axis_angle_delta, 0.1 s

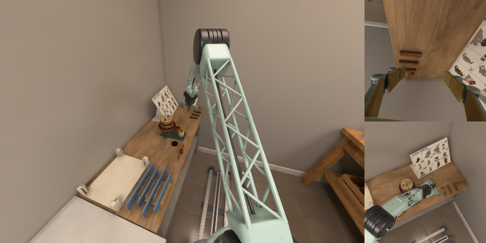R 1082 -270 971, 63 -25 -73, 55 82 19, 120. Base. Head -20 36. Camera 62 180 1601, 76 -28 -58, -34 -94 0

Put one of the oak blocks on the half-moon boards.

position: 1.9 -3.5 -3.3; rotation: -0.86 -0.16 -0.48 6.8
base: 0.0 0.0 0.0
